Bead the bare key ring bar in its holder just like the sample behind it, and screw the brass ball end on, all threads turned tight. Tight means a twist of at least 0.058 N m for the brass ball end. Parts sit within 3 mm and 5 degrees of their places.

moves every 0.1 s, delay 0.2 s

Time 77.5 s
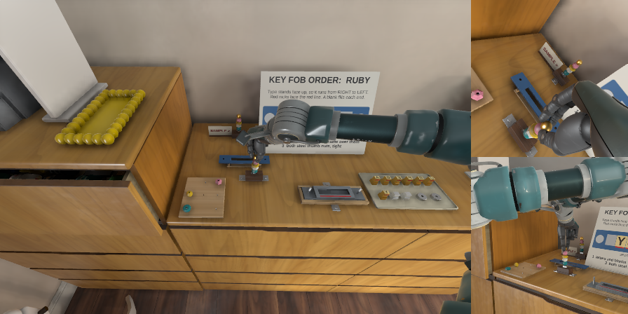C546 R511607358500600500470500595009t515534625i524557625m506559625r490543557l478541552e592543298 E500546

R499501499500561499500
R499501499500560499500
R499501498499560499500e451496521
R499501498499560499500e447481516
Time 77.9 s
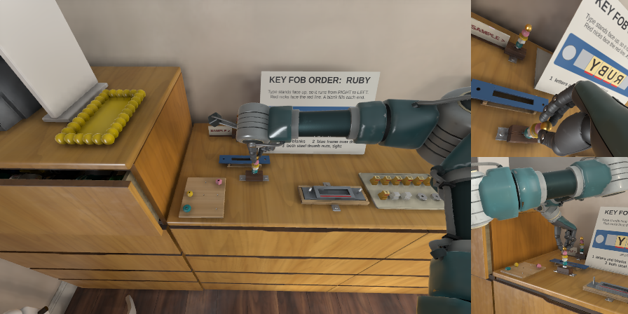C546 R512607358499600500548500588009t515534625i524557625m506559625r489543556l478542551e577542308 E500546

R499500498499561499500e446470510
R499499499500561499500e452480507
R499499499500560500500
R500499499500560500500
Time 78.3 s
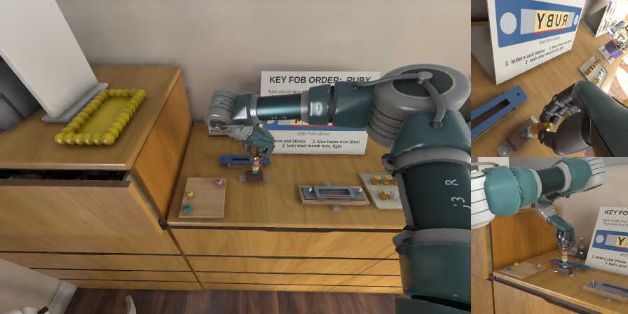C546 R512607358500600500599500514009t515534625i524557625m506559625r489543556l478542551e553535315 E500546

R500500499500560500500
R499500498500560500500
R499500498500559501500e498516503
R500500498500559501500
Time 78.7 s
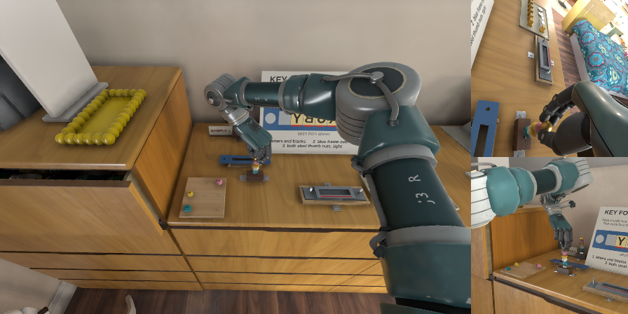C546 R512607358500600500583500445009t515534625i524557625m506559625r489543556l478542551e547540317 E500546

R500500499500560500500
R500500498500560500500
R499500498501560500500
R499501498501559501500
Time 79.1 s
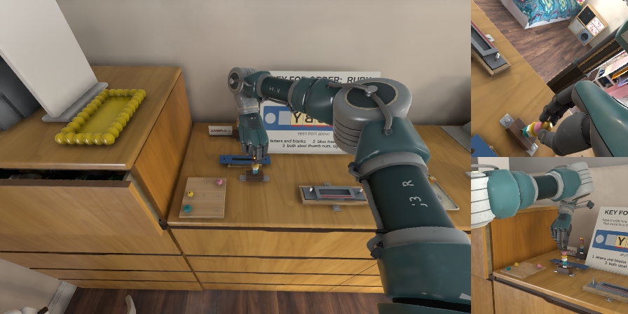C546 R512607358500600500516500401009t515534625i524557625m506559625r489543556l478542551e550545317 E500546

R499500498500560501500
R499500499500560501500
R499500499501560501500
R499500499501558501500
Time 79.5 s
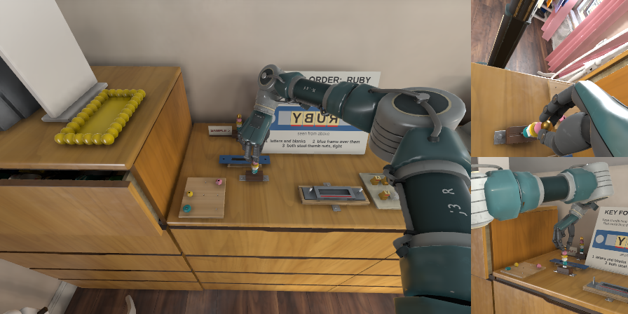C546 R512607357501600500439500421009t515534625i524557625m506559625r489543556l478542551e568546313 E500546

R499500498501546501500
R498499498501530501500
R497499499502515501500
R498500499
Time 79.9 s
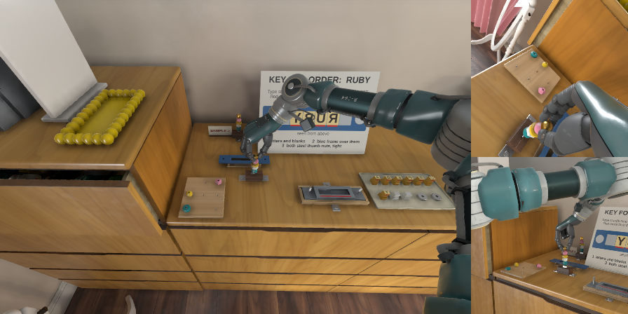C546 R512607358500600499401500486009t515534625i524557625m506559625r489543556l478542551e585542303 E500546

hold
hold
hold
hold
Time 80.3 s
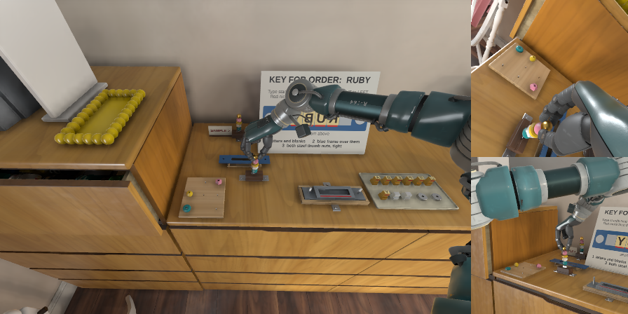C546 R511607358500600500400500500009t515534625i524557625m506559625r489543556l478542551e588541301 E500546

hold
R499500498t500511496m500495498
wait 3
R499501499500499499500t500508498m500496499
R499502499500497499500t500503499i500499499m500498499
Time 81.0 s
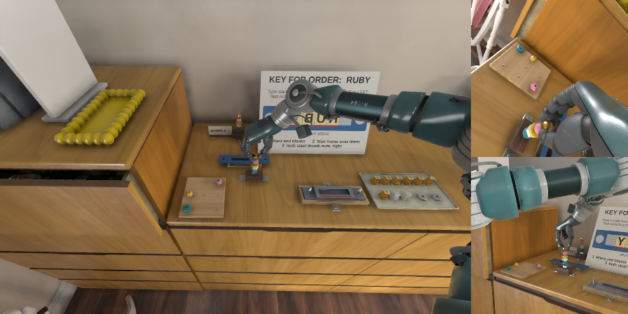C546 R511607357499600501400499499009t514534624i524557625m506560625r489543556l478542551e588541301 E500546

R499502499500491500500t500499500i500501500m500501500
R499502499499482500500t500499500
R498502500499466499500t500499500i500502500m500502500
R497501500500451499500t500498500i500503500m500503500
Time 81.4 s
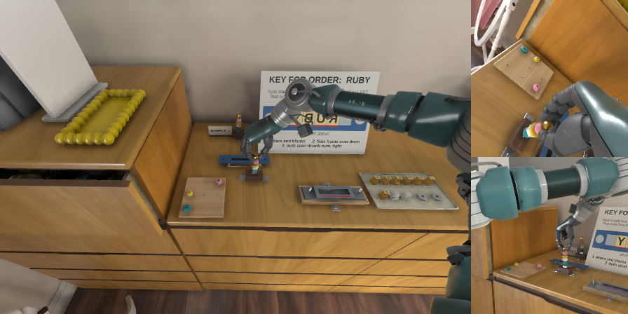C546 R512608358500600500401500487012t515532624i524558625m506561625r489543556l478542551e586543303 E500546

R497500499500442500500t500495500i500507500m500505500r500500501l500500501
R497499497500440500500t500493500i500509500m500506500r500498503l501498503
R498499497500440499500t500495500r500499503l501497504
R498499497500440499500m501502500r500498506l501499503e444499518
